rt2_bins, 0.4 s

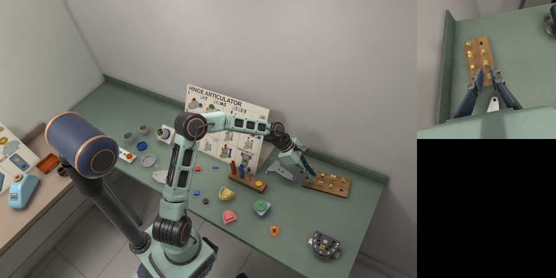R 611 -166 71, 21 -53 -82, -93 -36 0, 20. Base. Camera -72 -551 1191, 36 58 -73, 72 -67 -18

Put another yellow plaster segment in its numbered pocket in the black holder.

0 128 128 122 128 128 128 218 128 128 128
